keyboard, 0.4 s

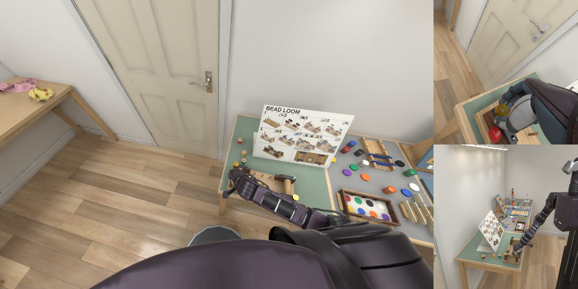R 75 661 250, 0 100 0, -19 0 98, 19, tips 14 23 104, 20 54 106, 5 54 105, -8 36 47, -18 35 43. Base. Head -8 55. Camera 747, 0 82 57, 100 0 0

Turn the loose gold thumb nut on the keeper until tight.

> e2 x15 thumb -1 2 -2 index -1 -1 -1 middle 0 -1 -1
